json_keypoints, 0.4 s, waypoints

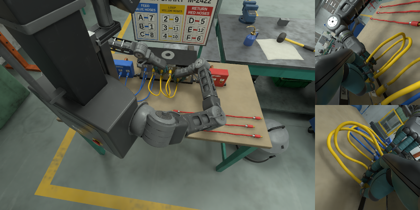R 563 -110 870, 17 23 -96, -43 89 14, 9, tips 17 32 125, 26 55 125, 6 57 125, -10 42 57. L 521 -3 935, 28 1 -96, -28 96 -7, 9, tips 17 -33 124, 26 -56 125, 9 -59 126, -10 -43 57. Base. Camera -169 -361 1652, 50 28 -82, 49 -87 0
{"right": {"points": [541.9, -137.0, 985.2, 569.0, -122.7, 868.2, 556.5, -96.6, 872.2], "thumb": [17.2, 32.1, 124.5], "index": [25.7, 55.5, 125.1], "middle": [5.6, 57.3, 125.4], "ring": [-10.3, 42.5, 56.8]}, "left": {"points": [487.0, -4.1, 1050.4, 516.4, 10.9, 934.1, 524.7, -17.2, 936.3], "thumb": [17.1, -32.9, 124.5], "index": [25.7, -56.0, 125.4], "middle": [8.7, -58.6, 126.1], "ring": [-9.9, -42.7, 56.8]}, "base": [0.0, 0.0, 0.000]}

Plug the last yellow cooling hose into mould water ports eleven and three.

{"right": {"points": [553.0, -136.1, 988.7, 580.4, -116.4, 873.1, 571.5, -98.5, 875.7], "thumb": [21.5, 78.4, 98.0], "index": [18.5, 32.0, 113.3], "middle": [4.2, 34.0, 111.2], "ring": [-10.3, 43.0, 55.8]}, "left": {"points": [497.0, 3.5, 1052.8, 530.0, 14.4, 937.5, 535.4, -4.8, 939.0], "thumb": [22.0, -79.4, 97.0], "index": [18.7, -32.0, 113.4], "middle": [4.0, -32.9, 111.1], "ring": [-9.9, -42.7, 56.2]}, "base": [-0.2, -0.1, 0.000]}
